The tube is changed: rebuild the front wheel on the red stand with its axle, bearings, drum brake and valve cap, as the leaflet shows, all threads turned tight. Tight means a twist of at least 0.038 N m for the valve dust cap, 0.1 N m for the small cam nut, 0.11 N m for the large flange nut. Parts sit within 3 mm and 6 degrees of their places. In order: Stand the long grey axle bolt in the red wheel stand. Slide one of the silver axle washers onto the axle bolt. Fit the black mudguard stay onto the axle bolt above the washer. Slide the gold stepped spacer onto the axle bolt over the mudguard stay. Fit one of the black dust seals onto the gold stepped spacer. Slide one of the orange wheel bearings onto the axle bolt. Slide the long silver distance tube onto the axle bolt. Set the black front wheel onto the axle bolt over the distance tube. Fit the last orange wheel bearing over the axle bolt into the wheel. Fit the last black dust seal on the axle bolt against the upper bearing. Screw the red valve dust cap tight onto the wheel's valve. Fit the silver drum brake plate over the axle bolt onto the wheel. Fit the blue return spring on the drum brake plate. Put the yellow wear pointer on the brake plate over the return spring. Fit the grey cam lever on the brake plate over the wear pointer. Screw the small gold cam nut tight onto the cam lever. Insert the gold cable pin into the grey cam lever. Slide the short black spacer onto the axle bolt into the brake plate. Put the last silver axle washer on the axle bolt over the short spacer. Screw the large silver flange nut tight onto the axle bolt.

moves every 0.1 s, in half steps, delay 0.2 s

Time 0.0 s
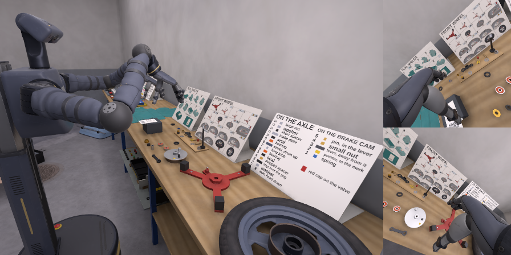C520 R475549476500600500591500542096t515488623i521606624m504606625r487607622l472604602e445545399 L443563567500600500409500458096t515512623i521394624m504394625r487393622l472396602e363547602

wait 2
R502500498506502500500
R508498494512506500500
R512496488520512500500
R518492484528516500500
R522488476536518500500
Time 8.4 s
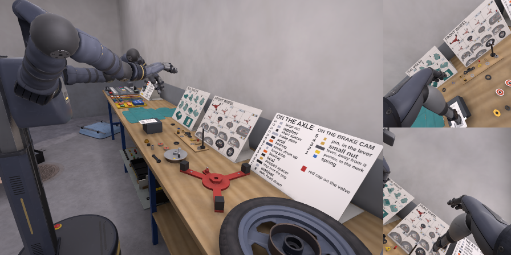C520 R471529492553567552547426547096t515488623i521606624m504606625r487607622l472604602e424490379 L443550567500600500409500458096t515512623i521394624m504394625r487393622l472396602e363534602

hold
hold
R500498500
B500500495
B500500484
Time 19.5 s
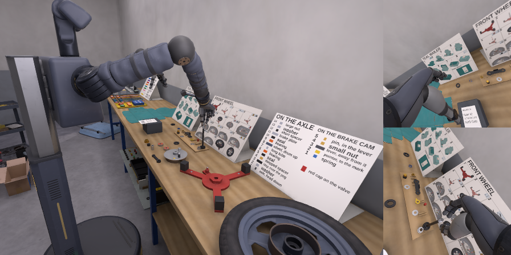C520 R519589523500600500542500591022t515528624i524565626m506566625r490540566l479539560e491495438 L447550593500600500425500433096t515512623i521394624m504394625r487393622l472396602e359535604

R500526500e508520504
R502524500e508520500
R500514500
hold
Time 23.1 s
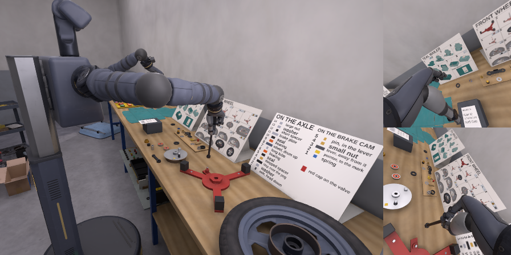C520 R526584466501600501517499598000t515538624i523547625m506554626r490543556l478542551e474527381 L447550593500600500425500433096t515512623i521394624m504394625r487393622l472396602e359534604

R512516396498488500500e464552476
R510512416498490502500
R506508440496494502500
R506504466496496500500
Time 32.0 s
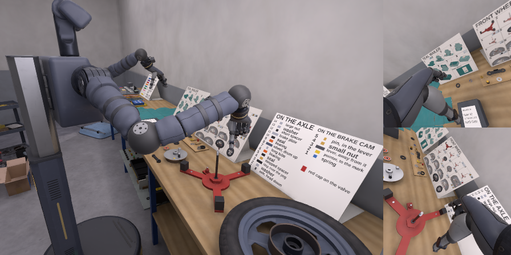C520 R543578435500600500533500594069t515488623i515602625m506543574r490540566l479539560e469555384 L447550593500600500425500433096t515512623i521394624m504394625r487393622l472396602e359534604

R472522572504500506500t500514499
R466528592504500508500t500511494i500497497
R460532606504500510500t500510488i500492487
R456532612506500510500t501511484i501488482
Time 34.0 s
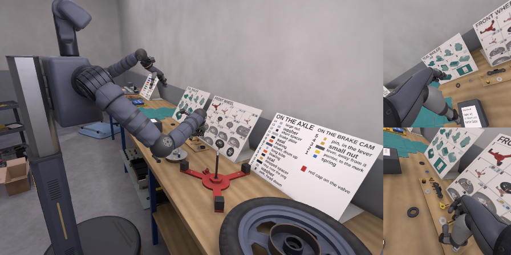C520 R504621534472595512534498594018t517523607i517571607m506543574r490540566l479539560e472586437 L447550593500600500425500433096t515512623i521394624m504394625r487393622l472396602e359534604

R502500498
hold
R500502500
R502512506502500500500
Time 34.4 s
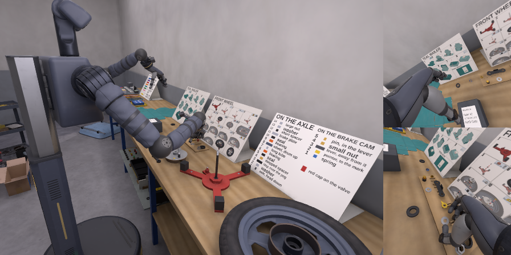C520 R504622534472595512534498594018t517523607i517571607m506543574r490540566l478539560e472587437 L447550593500600500425500433096t515512623i521394624m504394625r487393622l472396602e359534604

R504524510
R502528508
R502524504
R500518500
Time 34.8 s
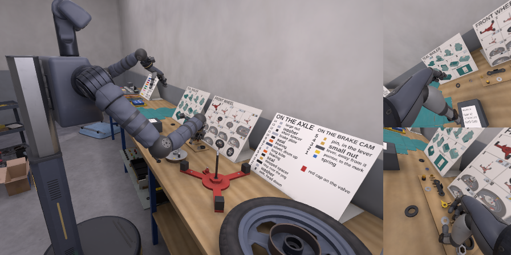C520 R504626536472595513534497594018t517523607i517571607m506543574r490540566l478539560e471588439 L447550593500600500425500433096t515512623i521394624m504394625r487393622l472396602e359534604

R500512500
hold
hold
R500502500
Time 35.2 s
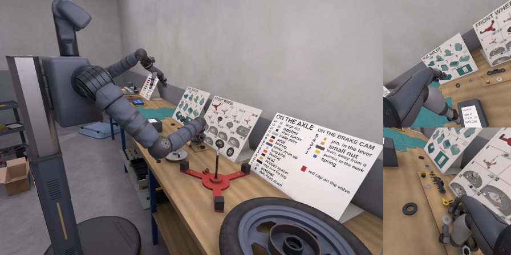C520 R505629536472595513534497594018t517523606i517571607m506543574r490540566l478539560e470588439 L447550593500600500425500433096t515512623i521394624m504394625r487393622l472396602e359534604

R500504500
hold
hold
hold
R500506500
hold
hold
R498506500
R498508500
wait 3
Rt500503501i500496500
Rt500504501
Ri500495501
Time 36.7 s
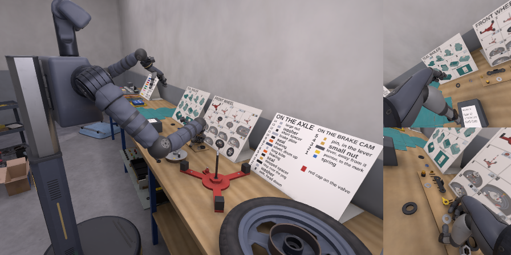C520 R505629536472595513534497594017t517524606i517569607m506543574r490540566l478539560e470588439 L447550593500600500425500433096t515512623i521394624m504394625r487393622l472396602e359534604

Ri500495500
Rt500504500i501495500
Ri501495500
Rt500505500i501495500
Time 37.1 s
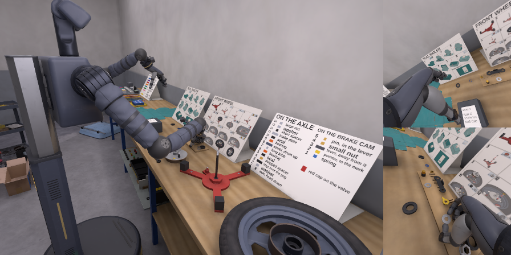C520 R505629536472595513534497594013t517525606i518563608m506543574r490540566l478539560e470588439 L447550593500600500425500433096t515512623i521394624m504394625r487393622l472396602e359534604

Ri500495500
Rt499502500i500497498
Rt500503499i501496497m500500497r500500497l500500497
Rt500503498l501500497
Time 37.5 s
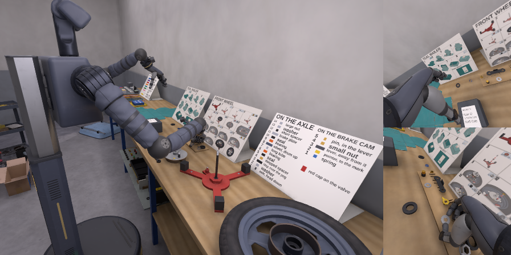C520 R505629536472595513534497594011t518527607i518562609m506543574r490540566l478539560e470588439 L447550593500600500425500433096t515512623i521394624m504394625r487393622l472396602e359534604

Ri501495497m500500497r500500497
Rm500500497r500500497l501501498
hold
Rt499502499m500500497r500500497l500500498
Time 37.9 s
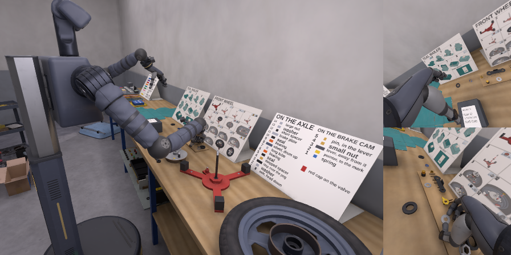C520 R505629536472595513534497594010t518528606i518563608m506543569r490540562l479540556e470588439 L447550593500600500425500433096t515512623i521394624m504394625r487393622l472396602e359534604

R498504502m500500497r500500497l500500498
R498488502
R500470498m500501498r500501498l500501498
R506460484502502500500i501495498m500501498
R510460466500504500500t499500499i501496498m500501500r499502500
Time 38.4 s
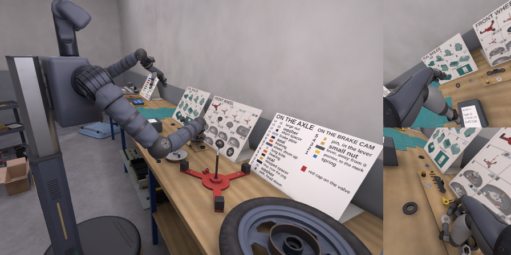C520 R504627536472595513534497594010t518528607i518563608m506544566r490540559l479540553e471588438 L447550593500600500425500433096t515512623i521394624m504394625r487393622l472396602e359534604

R518458440500506500500m500500502r499501501l500500501
R524454418500506500500i500496498r500500502
R528450404500508500500l500499502
R530446400500510502500
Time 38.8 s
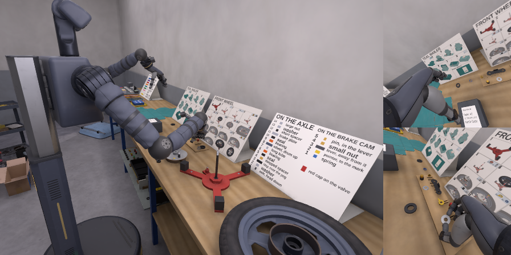C520 R508617524473595514538497592011t517527607i518562608m506544567r490542559l478541553e472585427 L447550593500600500425500433096t515512623i521394624m504394625r487393622l472396602e359534604

R530444396500510502500t500502499
R530444396500508500500e496464422
R530444398500508500500t500503498i501496498r500500499l501501499e494462426
R530444398500508502500i501495498m500500499r500501499e494456428
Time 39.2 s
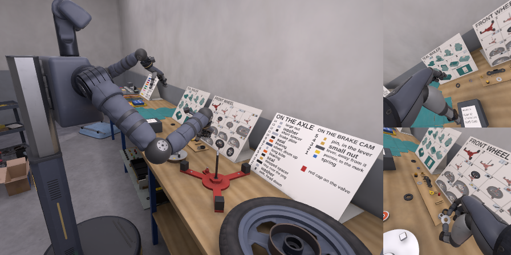C520 R515604501474595517545496589011t517527607i518562608m506544567r490541560l478540555e472578409 L447550593500600500425500433096t515512623i521394624m504394625r487393622l472396602e359534604

R532444396498508502500m500500498r500501498l500501498e490454432
R532446396498508502500i501495498
R532454394500508500500
R532466390500508500500
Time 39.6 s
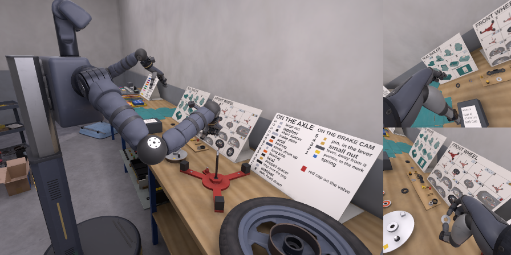C520 R522592478475595518551497586011t517527607i518563608m506544565r490542558l478541553e470568393 L447550593500600500425500433096t515512623i521394624m504394625r487393622l472396602e359534604

R532480386498508502500
R534492386498506502500
R532504396500506500500
R528514410
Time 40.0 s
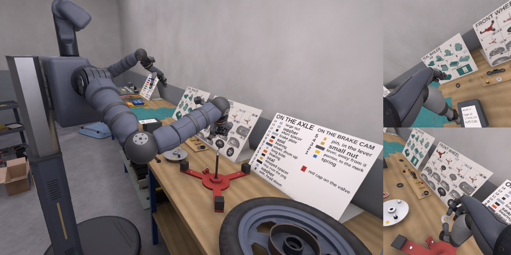C520 R528587457476595520556497583011t517528607i518563608m506544565r490542558l478541552e464563384 L447550593500600500425500433096t515512623i521394624m504394625r487393622l472396602e359534604

R520516432498502502500
R514514454
R506510478i500496498
R502504494t499501499m500500501l501500501
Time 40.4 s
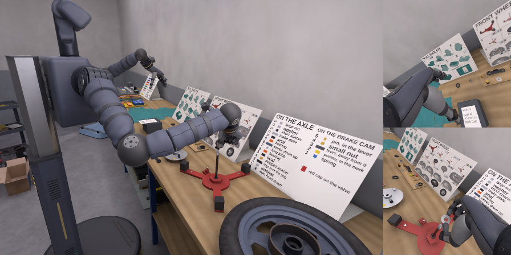C520 R534589439476595521558497582011t518528607i518563608m506544565r490542558l478541552e462564383 L447550593500600500425500433096t515512623i521394624m504394625r487393622l472396602e359534604

Rr500500501l501499501
R500500500m500500502r500499502l500499502
R498502502t500501499
R488504508
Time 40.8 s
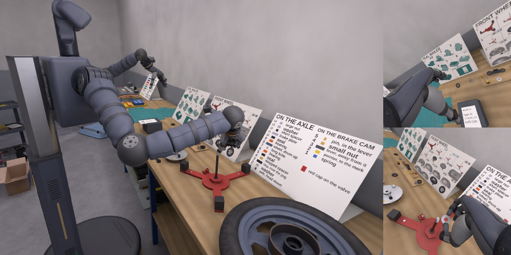C520 R534589438476595520558497582011t517527607i518563608m506544566r490542558l479541553e462564383 L447550593500600500425500433096t515512623i521394624m504394625r487393622l472396602e359534604

R478506514
R480508514
R488506508
R494508504
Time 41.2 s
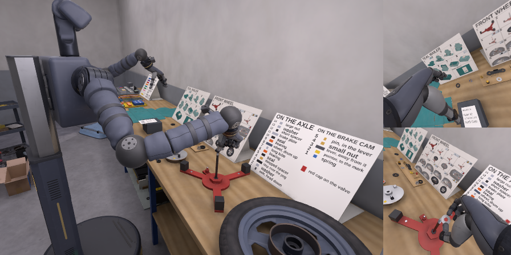C520 R531591440476595520558497582011t517527607i518563608m506544567r490541560l478540554e460566382 L447550593500600500425500433096t515512623i521394624m504394625r487393622l472396602e359534604

R498510502
R498510500
R500510500
R500514500
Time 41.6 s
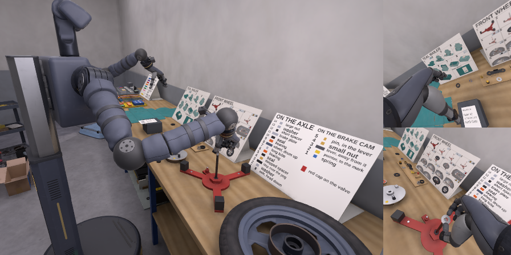C520 R530593441476595520558497582011t517527607i518563608m506544567r490541560l478540554e459567382 L447550593500600500425500433096t515512623i521394624m504394625r487393622l472396602e359534604

R500520500
R500532500
R500542500
R500544500
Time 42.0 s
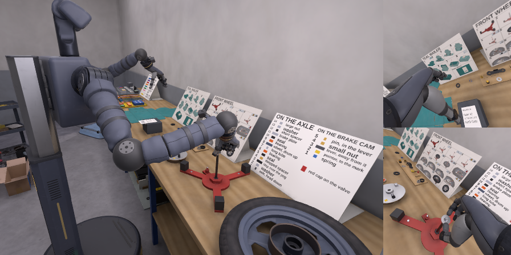C520 R530598441476595520558497582011t517527607i518563608m506544567r490541560l478540554e458569383 L447550593500600500425500433096t515512623i521394624m504394625r487393622l472396602e359534604

R500544500
R498546500
R500546500
R500546500
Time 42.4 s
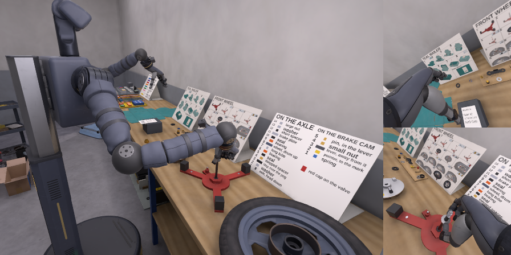C520 R530606441476595520557497582011t517527607i518563608m506544567r490541560l478540554e456573385 L447550593500600500425500433096t515512623i521394624m504394625r487393622l472396602e359534604

R500546500
R500544500
R500542500
R498534500
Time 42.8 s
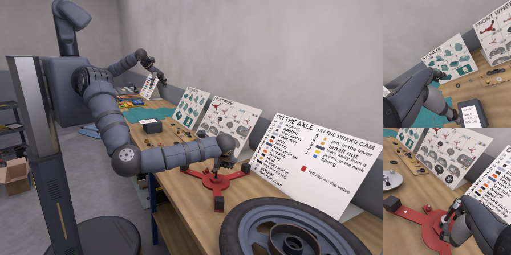C520 R530617441476595520558497582011t517527607i518563608m506544567r490541560l478540554e455576387 L447550593500600500425500433096t515512623i521394624m504394625r487393622l472396602e359534604

R500524500
R500518500
R498514500
hold
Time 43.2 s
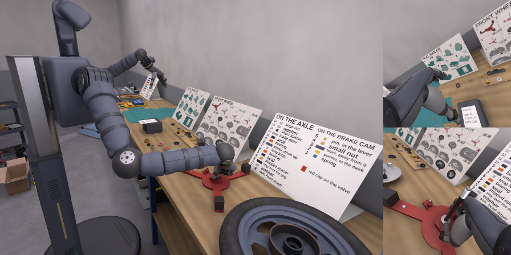C520 R530623441476595520558497582011t517527607i518563608m506544567r490541560l478540554e455578389 L447550593500600500425500433096t515512623i521394624m504394625r487393622l472396602e359534604

hold
R500500500
hold
Ri501497499m500500501
Rt500501500i500499500m500500501
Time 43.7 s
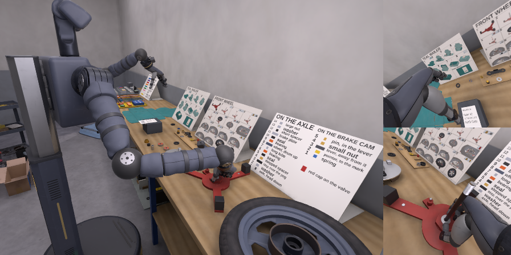C520 R530625441476595520558497582011t517527607i518563608m506544567r490541560l478540554e454579389 L447550593500600500425500433096t515512623i521394624m504394625r487393622l472396602e359534604

Rt500499500i500501500m500500499
Rt500497500i500502500m500500499
Rt499496500i499504500
Rt499494500i499509500m500499503r500500502l500500502
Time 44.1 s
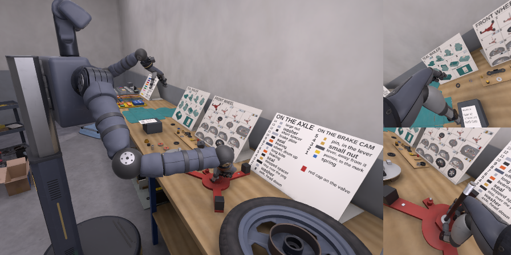C520 R530625441476595520558497582013t517526607i518564608m506544567r490541560l478540554e454579389 L447550593500600500425500433096t515512623i521394624m504394625r487393622l472396602e359534604

Rt499497500i499507499m500499505r500500503l501499503
Rt500498500m500500505r499501503
Rm500500504r500500502l501499503
Rr500500502l500500502
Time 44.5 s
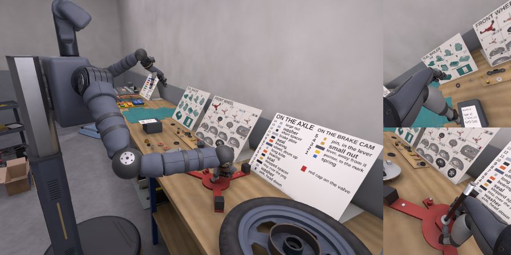C520 R530625441476595520558497582021t516522606i517572608m506544572r490542563l479539557e454579389 L447550593500600500425500433096t515512623i521394624m504394625r487393622l472396602e359534604

hold
Rr500499502l500500501
hold
R500496500
R502482498
R504466498
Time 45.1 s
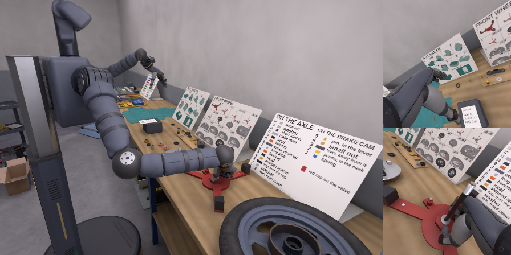C520 R530625441476595520558497582021t517521606i517572608m506543574r490540566l479539560e454578389 L447550593500600500425500433096t515512623i521394624m504394625r487393622l472396602e359534604

R506448496
R508432494
R512414490
R514400490
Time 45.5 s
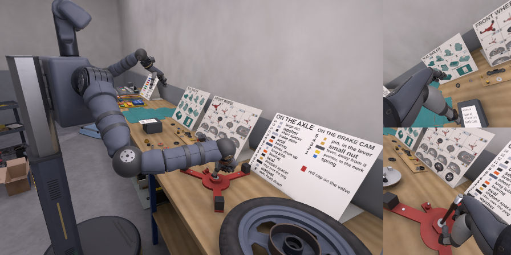C520 R532611440476595520558497582021t517521606i517572608m506543574r490540566l479539560e456575386 L447550593500600500425500433096t515512623i521394624m504394625r487393622l472396602e359534604

R516394490
R518396488e528450486
R526414482e532448492
R534436476e532452498
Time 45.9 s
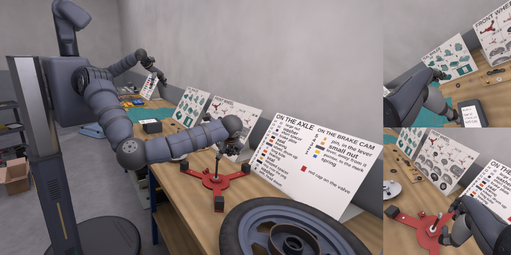C520 R536589437476595520558497582021t517521606i517572608m506543574r490540566l479539560e462565383 L447550593500600500425500433096t515512623i521394624m504394625r487393622l472396602e359535604

R534462476
R528482480
R514494490
hold
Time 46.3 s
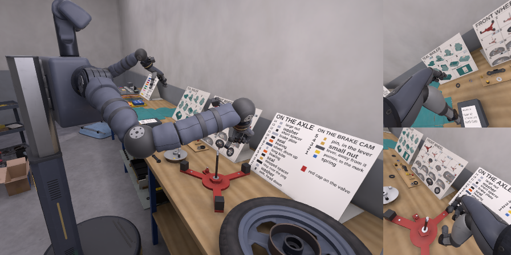C520 R542582433476595520558497582021t517521606i517572608m506543574r490540566l479539560e468557384 L447550593500600500425500433096t515512623i521394624m504394625r487393622l472396602e359535604

R500500500
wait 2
Rt500499504i499504506
Rt501490513i498514514
Rt501478517i498525516
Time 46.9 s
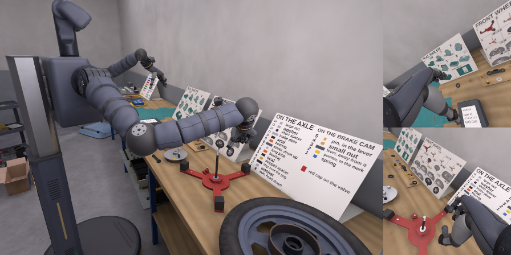C520 R543582432476595520558497582022t517521607i516573609m506543574r490540566l479539560e468556384 L447550593500600500425500433096t515512623i521394624m504394625r487393622l472396602e359535604

Rt500471511i500527508
Rt500478503i501516501
Rt498489499i501506499
Rt498496499
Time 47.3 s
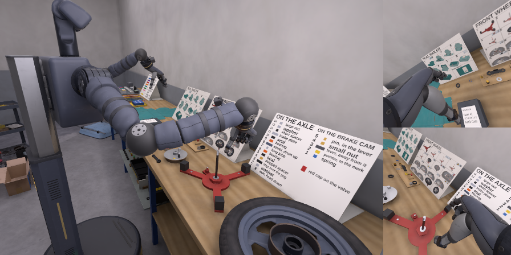C520 R543582432476595520558497582066t517492624i515604624m506543574r490540566l479539560e468556384 L447550593500600500425500433096t515512623i521394624m504394625r487393622l472396602e359535604

hold
R498500504t499509501i500496501
R492502524498504498500t500517501i500489501
R484508548498508496500t500515501i500488501
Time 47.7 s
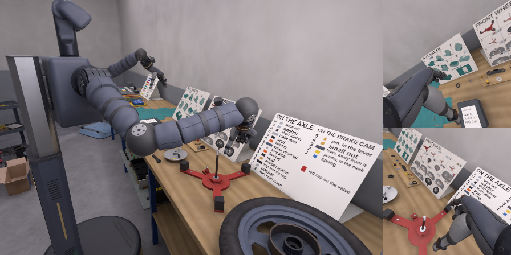C520 R542582433476595520558497582068t515491623i515604624m506543574r490540566l479539560e468556384 L447550593500600500425500433096t515512623i521394624m504394625r487393622l472396602e359535604

R476512576496512496500t500513500i500487500
R468516598494514494500t500514500i500487500
R462518612494516494500t500514500i500487500
R460520620496518494500t500512500i500487500
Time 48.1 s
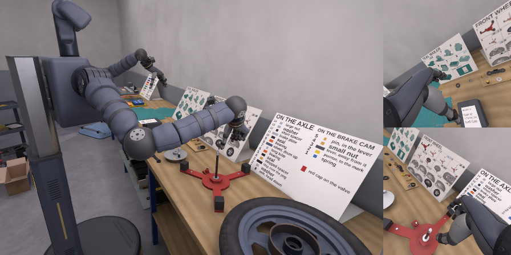C520 R538584448481596518564498577039t515511624i515586625m506543574r490540566l479539560e466560384 L447550593500600500425500433096t515512623i521394624m504394625r487393622l472396602e359535604

R460520622496518494500t500509500i500488500
R460520622494518494500t500508500i500488500
R460522622494518494500t500509500i500489500e534526556
R460522622494518494500t500501500i500497500e532550582
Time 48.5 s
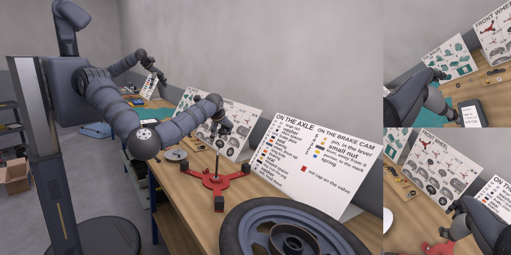C520 R529589474487598515573499568018t515524624i515571625m506543574r490540566l479539560e470561389 L447550593500600500425500433096t515512623i521394624m504394625r487393622l472396602e359535604

R460520622494518494500t501506498i501493498m500500498r500500498l500500498e528560602
R462518622492518494500t500500499i500499500m500500501r499500500l501500500
R460520624492518494500t500504499i500496499m500501500r500500499l500500499
R460520622492518494500t500505499i500495499m500500497r500500497l500501498
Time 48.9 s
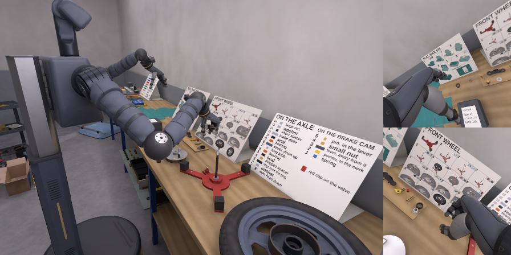C520 R519594504493599511583500556008t516530623i516563625m506543573r490540565l479539559e477573410 L447550593500600500425500433096t515512623i521394624m504394625r487393622l472396602e359534604

R460524620492516494500l501500497
R462528620494514496500t499499501i499502501m500500502r500500502l500500502
R462532620494514496500t500498501i500502501m500500503l500500502
R462534618494514496500t500502500i500497500m500501500r500501500l500501500
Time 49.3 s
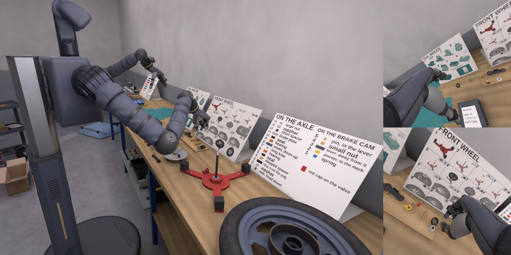C520 R512599527497600507588500547003t516534623i516560624m506543571r490540563l479539557e477581439 L447550593500600500425500433096t515512623i521394624m504394625r487393622l472396602e359534604

R462538616494512496500t500500501i500501500m500500501r500500501l500500501
R462542614496510498500t500504499i500497499m500500499r500500499l500500499
R466542604496508498500t499497501i499503501m500500502r500500502l500500501
R470540590496506498500r500500501
